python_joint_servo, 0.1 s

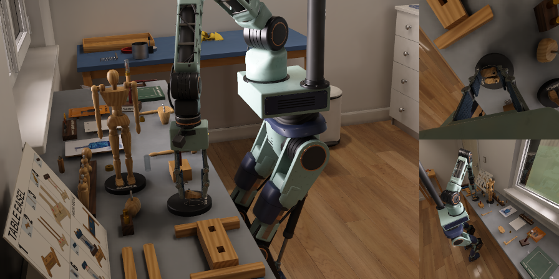R joints -33 46 22 103 -26 36 -8, 353 377 58, 0 1 -100, 98 -21 0, 45. Torso joints 377. Base. Camera 561 1679 723, -18 -91 -37, -98 21 -5
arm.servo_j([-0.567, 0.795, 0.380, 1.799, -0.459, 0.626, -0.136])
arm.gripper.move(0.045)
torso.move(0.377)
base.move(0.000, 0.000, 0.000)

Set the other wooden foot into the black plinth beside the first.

arm.servo_j([-0.572, 0.805, 0.374, 1.797, -0.464, 0.617, -0.132])
arm.gripper.move(0.035)
